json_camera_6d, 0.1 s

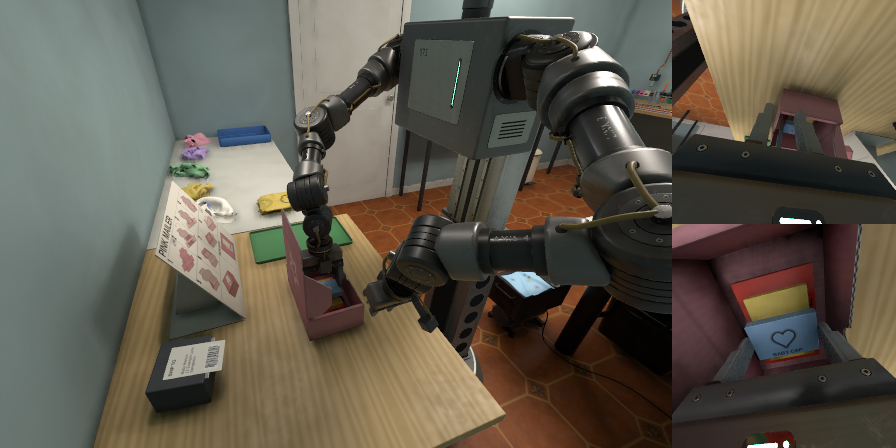R -37 177 868, 4 89 46, 94 -19 29, 89. L 102 189 690, -15 56 81, -94 19 -30, 30. Base. Camera 667, 0 -85 -53
{"right": {"position": [-0.037, 0.177, 0.868], "rotation": [-0.344, -0.418, 0.841, 0.938, -0.189, 0.290], "gripper": 0.089}, "left": {"position": [0.102, 0.189, 0.690], "rotation": [0.319, 0.805, -0.501, -0.936, 0.186, -0.297], "gripper": 0.030}, "base": [0.000, 0.000, 0.000]}

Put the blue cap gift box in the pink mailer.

{"right": {"position": [-0.037, 0.179, 0.870], "rotation": [-0.344, -0.417, 0.842, 0.938, -0.187, 0.291], "gripper": 0.087}, "left": {"position": [0.102, 0.189, 0.690], "rotation": [0.319, 0.804, -0.501, -0.936, 0.186, -0.297], "gripper": 0.030}, "base": [0.000, 0.000, 0.000]}
